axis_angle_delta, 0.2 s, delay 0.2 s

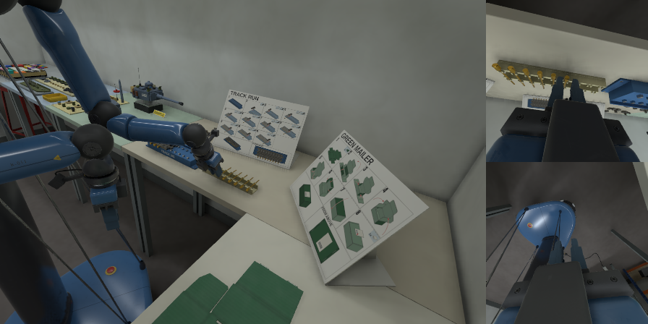R 183 -219 88, 0 0 -100, 0 -100 0, 18. L 540 -22 51, 46 27 -85, -50 86 0, 17. Base. Camera 248 -754 547, 42 76 -49, 90 -44 9

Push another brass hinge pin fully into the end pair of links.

right position: 0.0 0.0 0.0
left position: -0.2 0.0 -2.0; rotation: 0.00 -0.70 -0.71 0.5
base: 0.0 0.0 0.0
